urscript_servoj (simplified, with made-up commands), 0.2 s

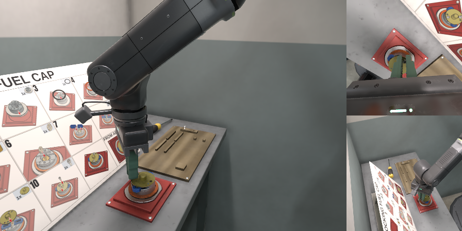R joints -23 50 77 0 52 -33, 597 157 51, 0 0 -100, 83 -56 0, 7. Torso joints 469. Base. Camera 295 455 344, 51 -78 -35, -83 -56 2
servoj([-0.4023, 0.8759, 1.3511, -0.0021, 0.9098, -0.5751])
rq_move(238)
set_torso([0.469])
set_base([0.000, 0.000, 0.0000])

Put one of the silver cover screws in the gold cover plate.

servoj([-0.3984, 0.8768, 1.3514, -0.0037, 0.9104, -0.2204])
rq_move(243)
set_base([0.000, 0.000, -0.0001])
